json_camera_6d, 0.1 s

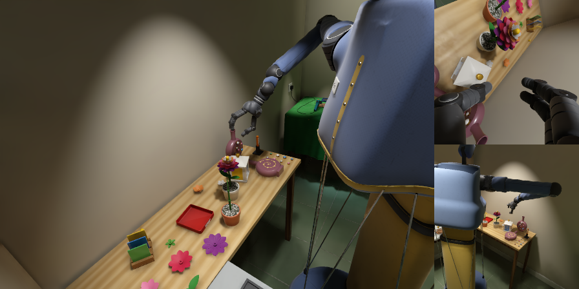R 118 -82 1260, -55 80 22, -81 -45 -37, 57, tips 0 -41 176, 15 39 178, -15 39 178. Base. Camera 883, -12 -87 -48
{"arm": {"position": [0.118, -0.082, 1.260], "rotation": [0.197, 0.386, -0.901, -0.810, -0.454, -0.372], "gripper": 0.057, "thumb": [0.000, -0.041, 0.176], "index": [0.015, 0.039, 0.178], "middle": [-0.015, 0.039, 0.178]}, "base": [0.000, 0.000, 0.000]}

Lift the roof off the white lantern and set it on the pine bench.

{"arm": {"position": [0.128, -0.063, 1.274], "rotation": [-0.064, 0.247, -0.967, -0.835, -0.544, -0.084], "gripper": 0.058, "thumb": [0.000, -0.041, 0.177], "index": [0.015, 0.040, 0.178], "middle": [-0.015, 0.040, 0.178]}, "base": [0.000, 0.000, 0.000]}
